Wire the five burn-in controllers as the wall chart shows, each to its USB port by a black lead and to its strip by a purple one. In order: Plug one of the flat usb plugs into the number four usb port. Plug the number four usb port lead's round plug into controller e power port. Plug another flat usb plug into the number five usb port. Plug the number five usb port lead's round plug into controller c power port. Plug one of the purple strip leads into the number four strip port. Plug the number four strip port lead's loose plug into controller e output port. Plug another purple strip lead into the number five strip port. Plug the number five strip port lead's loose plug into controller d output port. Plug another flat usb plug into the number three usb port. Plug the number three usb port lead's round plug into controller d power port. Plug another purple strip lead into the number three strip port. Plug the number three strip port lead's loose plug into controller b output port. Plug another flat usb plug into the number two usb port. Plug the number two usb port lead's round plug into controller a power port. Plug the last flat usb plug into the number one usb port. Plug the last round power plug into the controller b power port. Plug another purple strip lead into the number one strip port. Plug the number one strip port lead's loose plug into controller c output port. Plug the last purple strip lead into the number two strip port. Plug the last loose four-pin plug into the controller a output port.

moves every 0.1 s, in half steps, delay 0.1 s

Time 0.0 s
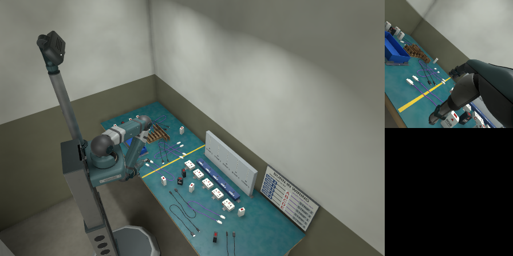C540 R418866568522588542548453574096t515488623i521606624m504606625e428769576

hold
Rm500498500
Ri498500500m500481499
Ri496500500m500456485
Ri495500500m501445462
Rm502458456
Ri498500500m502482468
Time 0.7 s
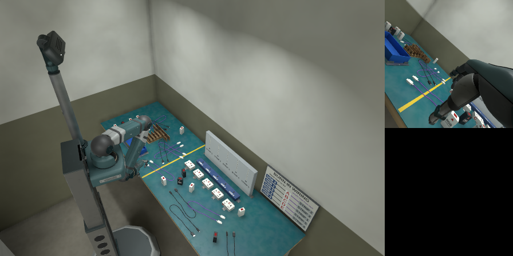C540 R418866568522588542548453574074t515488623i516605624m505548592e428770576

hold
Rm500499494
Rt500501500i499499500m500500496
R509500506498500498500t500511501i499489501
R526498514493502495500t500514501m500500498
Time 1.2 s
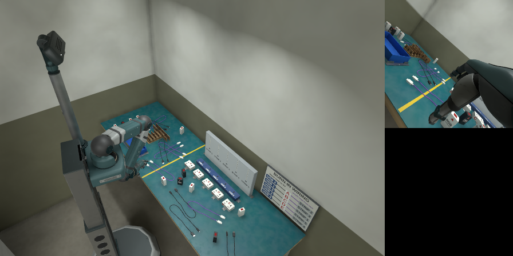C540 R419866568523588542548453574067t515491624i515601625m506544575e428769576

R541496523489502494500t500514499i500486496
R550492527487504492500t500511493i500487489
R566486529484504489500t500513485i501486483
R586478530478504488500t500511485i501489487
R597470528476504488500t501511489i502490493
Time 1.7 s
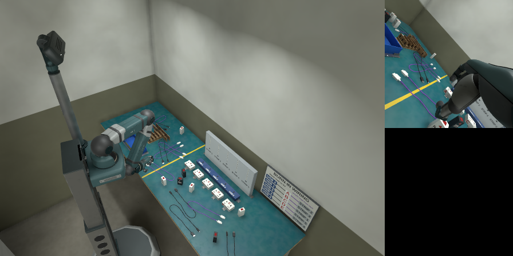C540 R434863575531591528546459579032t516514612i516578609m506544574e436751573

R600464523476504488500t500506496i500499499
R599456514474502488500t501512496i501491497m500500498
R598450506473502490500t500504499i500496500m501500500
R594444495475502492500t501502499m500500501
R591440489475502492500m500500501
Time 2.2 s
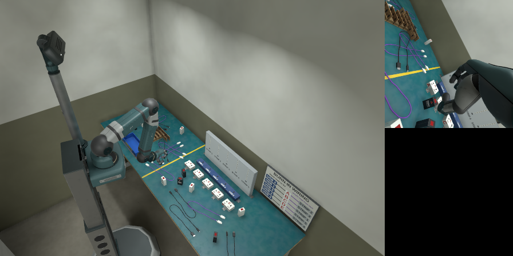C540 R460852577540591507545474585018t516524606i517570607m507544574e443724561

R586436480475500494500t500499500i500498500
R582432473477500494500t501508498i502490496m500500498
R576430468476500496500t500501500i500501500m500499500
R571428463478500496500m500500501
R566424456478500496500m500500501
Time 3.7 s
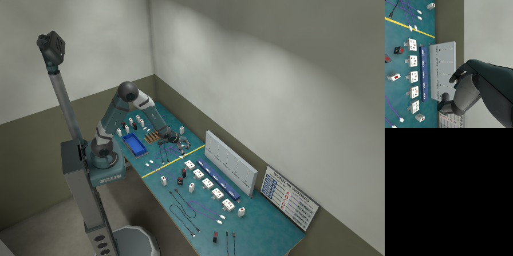C540 R496805549545583466542514590018t517524607i517570608m506543574e426678523

R502500498500500500500
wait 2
R500502500
R500510500e500510500
R500522500e500522500
R500536500e500536500
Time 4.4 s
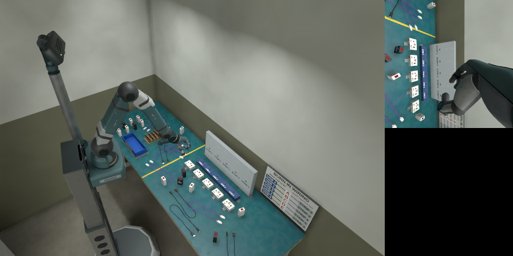C540 R496807549545582466542514590018t517524607i517570608m506543574e426680523

R500548500e506546503
R500554500e508550503
R500550500e506546503
R500540500e500542500
R500536500e498540500
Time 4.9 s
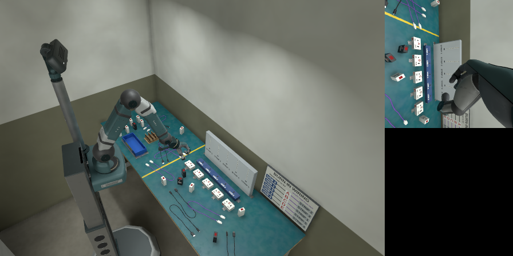C540 R496819549545583466542514590018t517524607i517570608m506543574e427692524

R500540500e500542500
R500544500e502544500
R500542500e500542500
R500540500e498540500
R500536500e496540497
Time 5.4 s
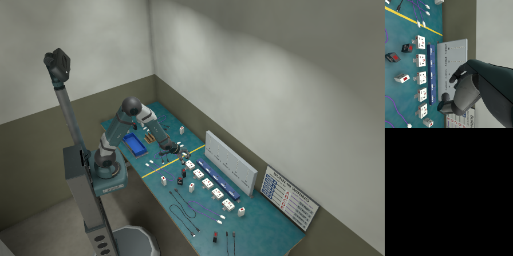C540 R496830549545582466542514590018t517524607i517570608m506543574e427703524

R500528500e489534494
hold
hold
hold
hold
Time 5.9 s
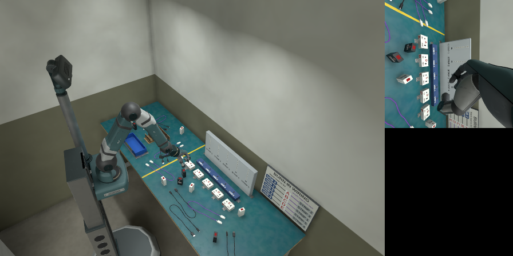C540 R496834549545582466542514590018t517524607i517570608m506543574e426707523

hold
R503502492502504500500
R505500485504508501500
R510500475506514503500
R514500466510520504500
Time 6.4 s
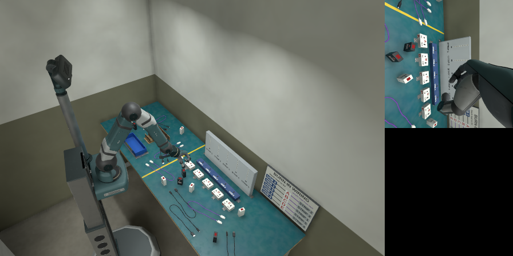C540 R497834547544583466545513588018t517524607i517570608m506543574e426707522

R516500454513528504500
R515498446515532505500
R516498442515532505500
R516498440513532504500
R514500439515534505500
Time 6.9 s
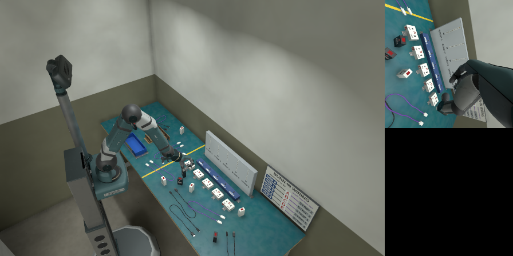C540 R500834535531589467566505575018t517524607i517570608m506543574e427707516

R512500439516534503500
R510500439516532503500
R510498439514532502500
R508498439514532500500
R506500438516534501500
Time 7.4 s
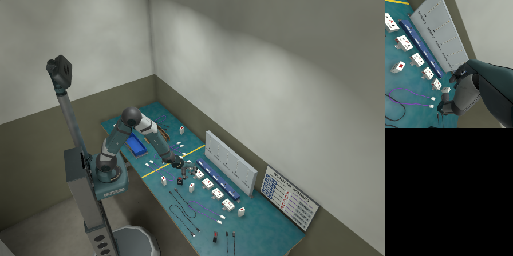C540 R503834520519594472586497552018t517524607i517570608m506543574e428707510

R504500438516534501500
R502500438516532501500
R500500437514532500500
R498500437514532498500
R498498437516534499500
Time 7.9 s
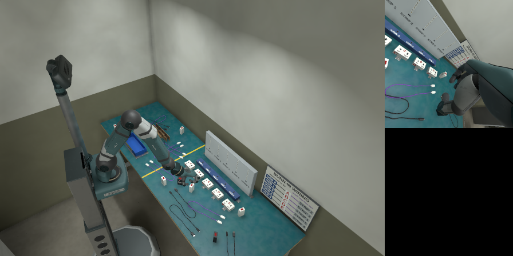C540 R503834507513597481596493526018t517524607i517570608m506543574e428706505

R496498437516534499500
R494500438514532498500
R492500438515532496500
R490500438515532496500
R488500439515532496500
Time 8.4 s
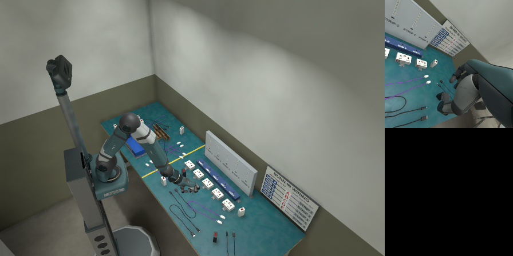C540 R501834490511599493599489491018t517524607i517570608m506543574e428706498

R486500439515534496500
R486500439515534496500
R483500441515532496500
R482500440515532494500
R482500440515534494500
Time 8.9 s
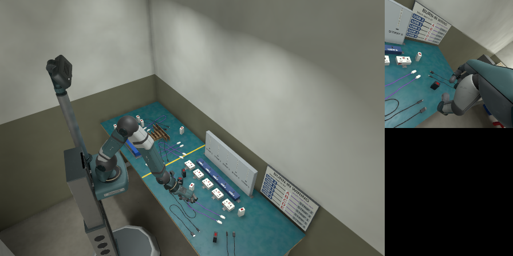C540 R498834476514599504591489461018t517524607i517570608m506543574e426706492

R480500440515534494500
R477502442513532494500
R475500443513532492500
R473500445513532492500
R471500444513532492500
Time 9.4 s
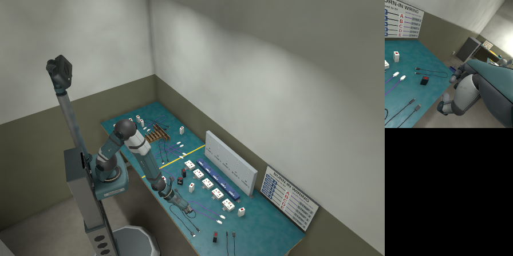C540 R493834462523597513575491434018t517524607i517570608m506543574e424706486

R471502444513532492500
R471502444513534492500
R468502446513534492500
R466500450513532492500
R467500454511528492500
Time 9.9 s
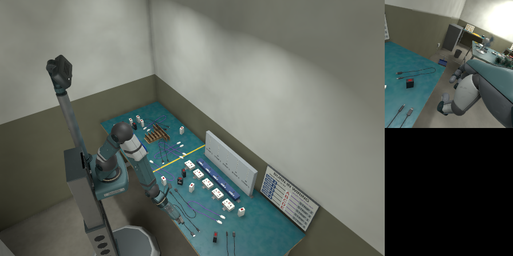C540 R485834448535592517551496414018t517524607i517570608m506543574e421707480

R472500461510524491500
R481502470507518495500
R487500482505512497500
R492500489
hold
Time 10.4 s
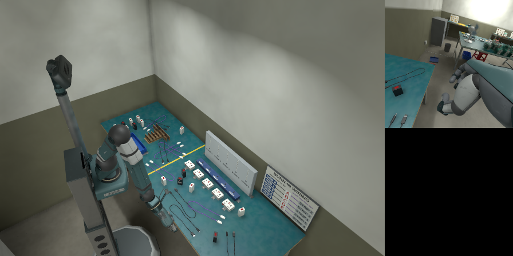C540 R481834441542589516536500407018t517524607i517570608m506543574e420707478

hold
hold
hold
B501500504
B502500512
B504500523
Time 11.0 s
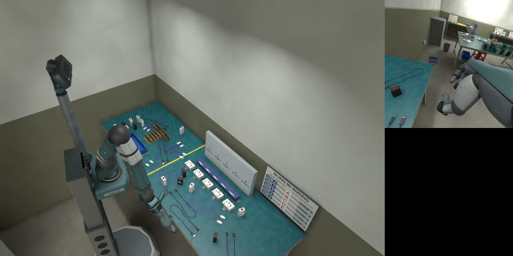C540 R481834442542589516536500407018t517524607i517570608m506543574e420707478

R502500502 B506500532
B507500540
R502500502 B509500548
B510501555
B512501562
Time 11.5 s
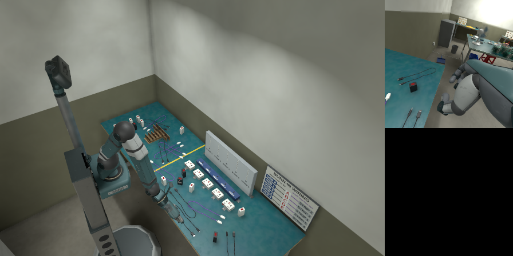C540 R491834459540589522549500413018t517524607i517570608m506543574e427707488

B513501568
B514501573
R500500502 B514501577
B515501581
B515501583
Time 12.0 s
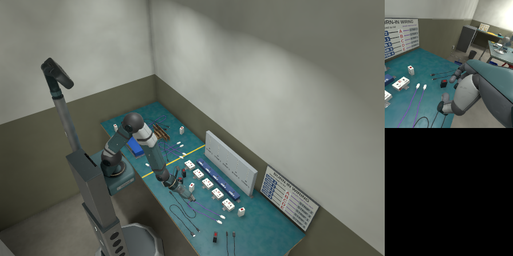C540 R503834495532589532570500428018t517524607i517570608m506543574e434707507

B515501585
B516501585
B516501585
B515501583
B515501581
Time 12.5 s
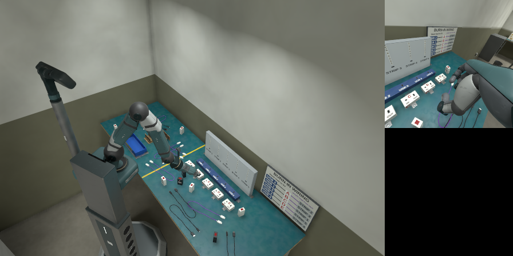C540 R505834540521589540588500453018t517524607i517570608m506543574e435707530

B514501576
B513501572
B512501566
B512501560
B510501552
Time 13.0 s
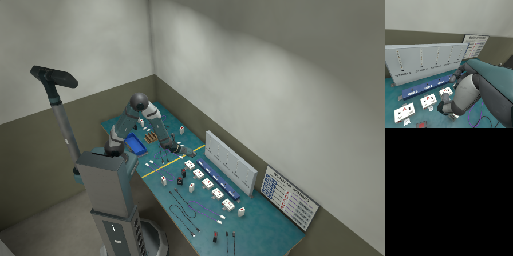C540 R496834577510589544598500478018t517524607i517570608m506543574e431707549

R500500500 B508501544
B507501536
R500498498 B505501528
B503501519
B502500510
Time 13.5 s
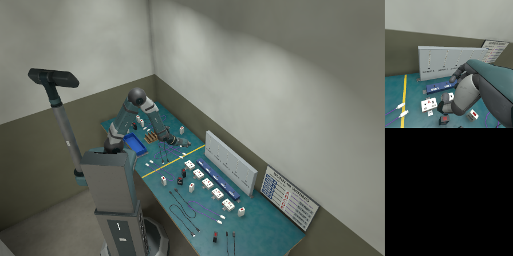C540 R487834595504589545600500491018t517524607i517570608m506543574e428707556

R500500498
hold
hold
R500500498t500499500i500501500
R506506491500502500500t499496500i499504500
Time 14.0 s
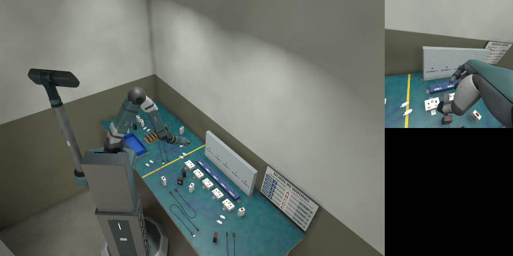C540 R486834597503589545600500493018t517524607i517570608m506543574e427707558

R511516482500506500500
R522528465500510500500
R533540449500516500500i500501500
R540550432500520500500t500499500
R540558419500522500500
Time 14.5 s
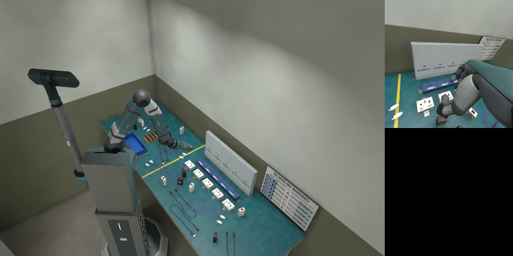C540 R493843587508589545598500482024t516520607i516574608m506543574e437713556

R539560413500524500500
R537560409500524500500
R534560406498524498500
R530560406498522498500
R523562413498522500500
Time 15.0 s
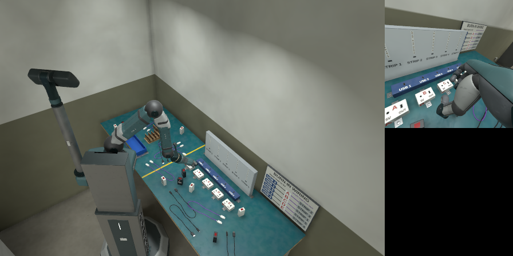C540 R501857567516589543593500464024t516520607i516574608m506543574e450723550

R517566422500520500500
R512570441500514500500
R507572459498510500500
R504568476
R500560490
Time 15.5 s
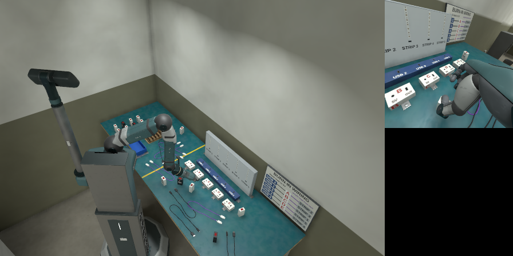C540 R505877551521589540588500452024t516520607i516574608m506543574e465743541

R499546496
R500528498
R500512498
R500504498
hold
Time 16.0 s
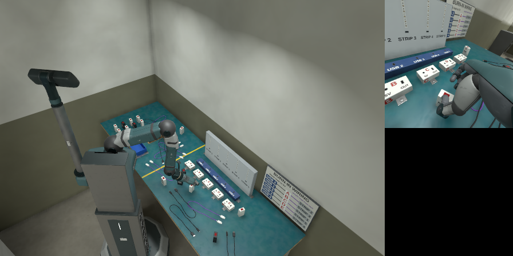C540 R505884551522589540588500452024t516520607i516574608m506543574e468750541

hold
R498508500502502498500
R498520500505504497500
R498532500507506497500
R498536500507506497500
R498534500505504497500
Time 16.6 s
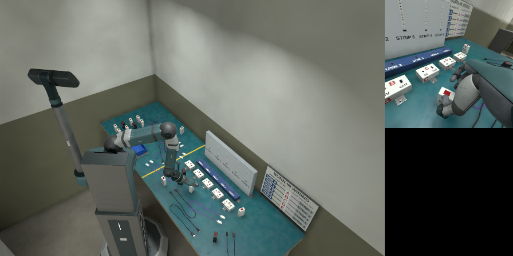C540 R505888551524588542586500449024t516520607i516574608m506543574e470757541

R498530500
R500524500
R498518500
R498518502
hold
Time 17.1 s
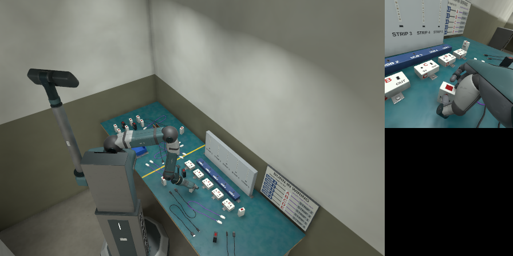C540 R505893550527587542586499448024t516520607i516574608m506543570e471761540

hold
hold
Rt501504500i501495500m500501506
hold
Ri501495500m500501505
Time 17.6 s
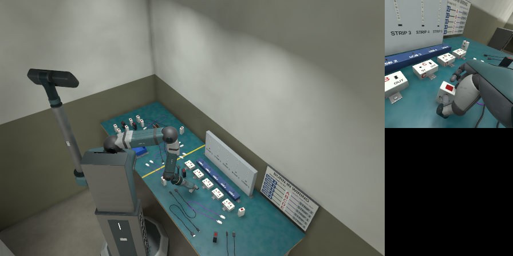C540 R505893550526587542586499448021t517521607i517572608m507543569e471761540

Rt500503500i500495500
Ri500495500
Rt500503500i500495500
Rt501503500i501495500
Rt500498500i501495500
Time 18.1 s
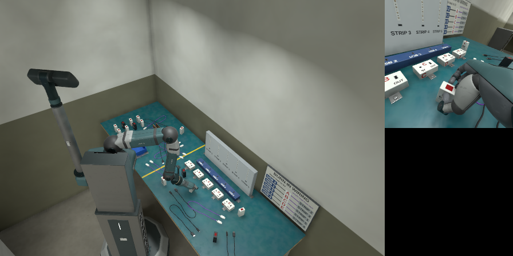C540 R505893550526587542586499448013t517525607i518564608m507543569e471761540

Ri501495500
Ri500495500
Rt500500499i500499500
Rt500503499i500499499
Rt501506499i501497498m499501502
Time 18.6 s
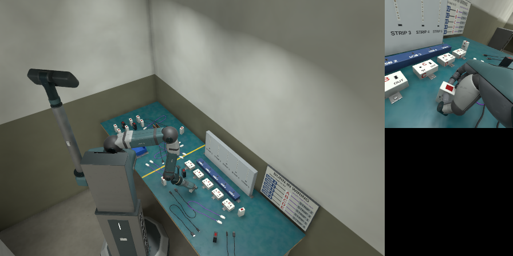C540 R505893550526587542586499448013t517524606i518559608m507543569e471761540

Rt500506498i501495497m499501499
Rm500500497
Rm500500497
Rm500500498
Rm500500498
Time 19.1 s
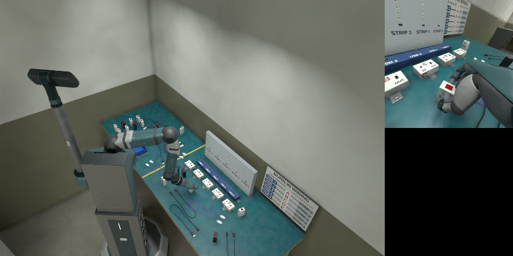C540 R505893550526587542586499448010t518527607i518560608m506545565e471762541

hold
hold
hold
hold
hold
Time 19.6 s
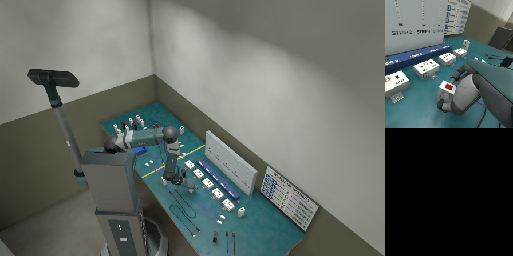C540 R505894550526587542586499448011t519527607i518560608m506546563e471762541

R495506503
R495504503
hold
hold
R498500502
R495498503
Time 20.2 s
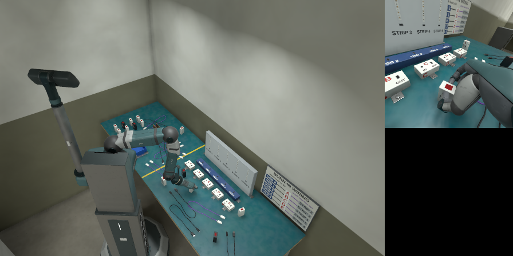C540 R505893551526587542586500448011t518527607i518560608m506545563e471762541

R487496504
R479496503t499501499i501496498
R479500503t499500499
R485504504t499499499i501497498m500500501
R491508503m500500502
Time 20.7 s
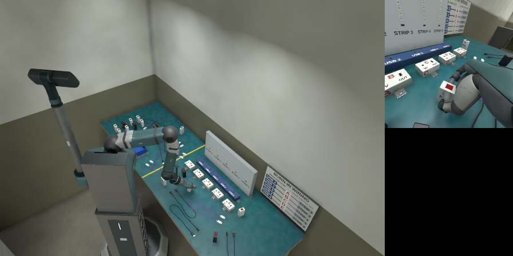C540 R501893551526587543586500448011t517527606i519560608m506545563e471762541

R496508501m500500503
R498510502t500501500i500497499
R500512502t500502500m500500502
Rt500503500i500496499m500500501
Rt499503499i500496498m500499500
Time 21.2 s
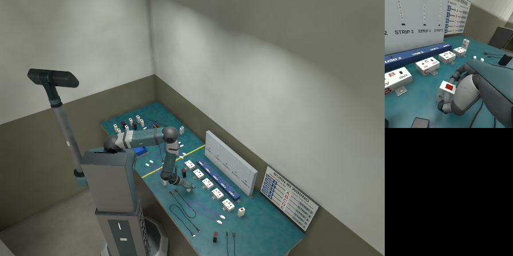C540 R501894551526587543586500449011t518526606i518560607m506545564e471762541

Rt499504498i501495498m500500499
R499506504500500500500
Rt499503498i501496498
R500504502t499500499i500498499m500500501
Rt500498500i499500500
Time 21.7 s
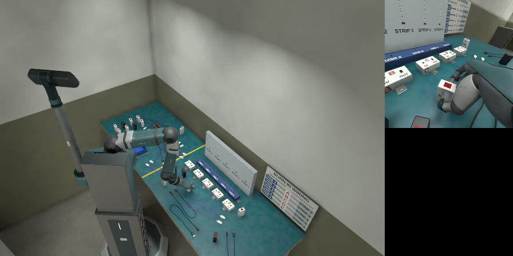C540 R500894551526587543586500449011t519528606i518561608m506545563e471763541

Rt499496501i499503500
Rt499494501i499505500
Rt497489501i498515499m500500503
R500498500t499495500i499511500m500498507
Rt499499499m500498508
Rm500499506
